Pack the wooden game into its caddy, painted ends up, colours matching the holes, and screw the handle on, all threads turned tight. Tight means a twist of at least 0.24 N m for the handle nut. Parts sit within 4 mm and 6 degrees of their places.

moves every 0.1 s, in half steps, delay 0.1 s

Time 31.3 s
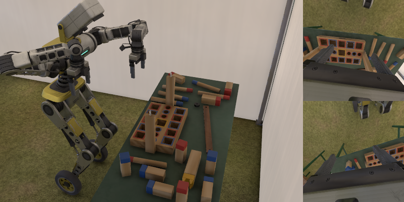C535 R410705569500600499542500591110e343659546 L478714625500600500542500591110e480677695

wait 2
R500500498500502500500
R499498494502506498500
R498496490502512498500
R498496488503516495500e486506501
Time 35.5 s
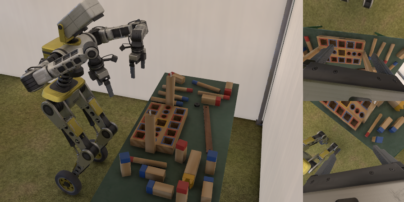C535 R444695552520598508551497414110e368673537 L478715625500600500542500591110e480677695

R502476489488522502500e505466513
R502480489490520502500e504472511
R500482490490516502500e502474512
R500484492492514502500e500480510
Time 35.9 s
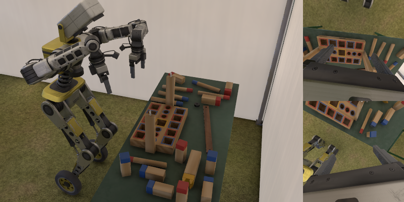C535 R444690549518598496535490407110e369665540 L478714625500600500542500591110e480677695

R499486494494512499500e499486506
R499492494496508499500e499490504
R499494496498504500500
hold
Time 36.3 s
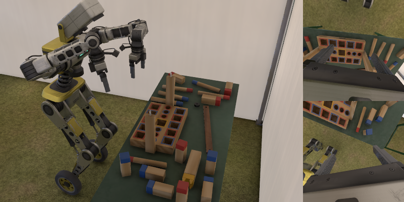C535 R444688548518598492529487405110e369662541 L478714625500600500542500591110e480677695

hold
hold
R500498500 L500496500
R500486500e500486500 L500486500e500488500
R500472500e498470500 L500472500e500474500
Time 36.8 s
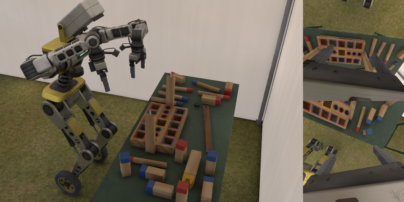C535 R444686548518598492529487405110e369661542 L478713625500600500542500591110e480676695

R500468500e498466498 L500468500e500466500
R500476500e500474498 L500476500e500474500
R500490500 L500490500
L500498500
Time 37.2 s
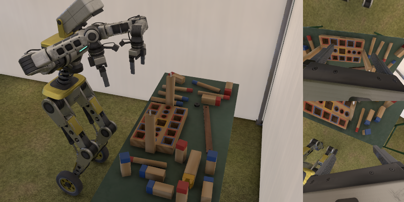C535 R444681548518598492529487405110e369656541 L478708625500600500542500591110e480670695

R500500500
hold
hold
B501500501
B510500505
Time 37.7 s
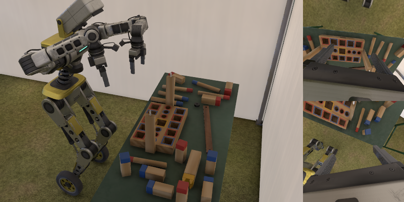C535 R444681548518598492529487405110e369656541 L478708625500600500542500591110e480670695

B525500511
B540501518
B549501523
B553501525
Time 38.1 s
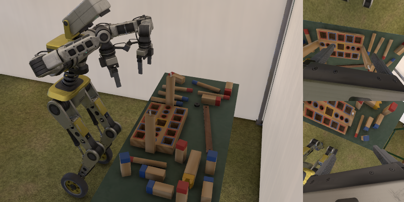C535 R461681546518598492533487407110e382656537 L491708624500600500538500592110e488670694

R500500502 B552501524
B545501521
B532501515
B516500508
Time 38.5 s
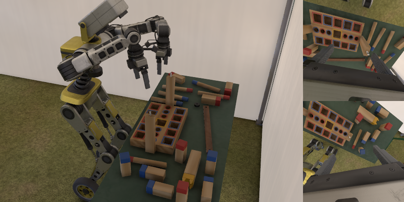C535 R489681544518598494540487409110e412655530 L514708624499600500531500595110e506670694

R494496499
hold
hold
hold
